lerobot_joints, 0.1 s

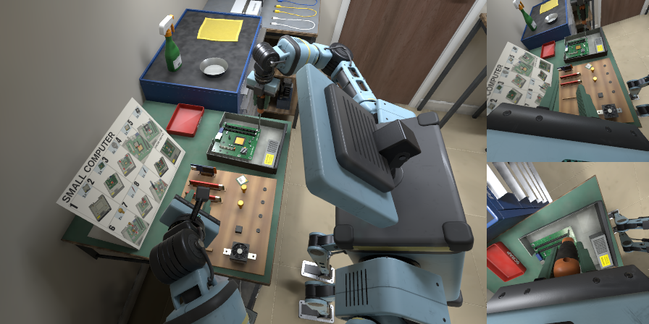R joints 135 70 -87 108 -81 105 144, 457 -394 172, 2 -2 -100, -97 26 -3, 33. L joints -39 129 93 96 -45 62 -69, 529 133 325, 16 -79 -59, -87 17 -47, 35. Torso joints 381. Base. Camera 365 417 911, 11 -57 -81, -98 -20 0
{"right_j1.pos": 135.1, "right_j2.pos": 69.8, "right_j3.pos": -87.0, "right_j4.pos": 107.6, "right_j5.pos": -80.9, "right_j6.pos": 105.3, "right_j7.pos": 143.8, "right_grip.pos": 30, "left_j1.pos": -38.7, "left_j2.pos": 128.6, "left_j3.pos": 93.2, "left_j4.pos": 96.3, "left_j5.pos": -45.1, "left_j6.pos": 61.9, "left_j7.pos": -68.6, "left_grip.pos": 32, "t1.pos": 380.5, "forward.pos": 0.0, "left.pos": 0.0, "turn_left.pos": 0.0}

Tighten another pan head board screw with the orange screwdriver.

{"right_j1.pos": 134.7, "right_j2.pos": 70.2, "right_j3.pos": -86.4, "right_j4.pos": 107.8, "right_j5.pos": -80.6, "right_j6.pos": 104.8, "right_j7.pos": 116.2, "right_grip.pos": 0, "left_j1.pos": -38.8, "left_j2.pos": 128.5, "left_j3.pos": 93.2, "left_j4.pos": 96.3, "left_j5.pos": -45.2, "left_j6.pos": 61.8, "left_j7.pos": -68.6, "left_grip.pos": 32, "t1.pos": 380.9, "forward.pos": 0.0, "left.pos": -0.1, "turn_left.pos": 0.0}
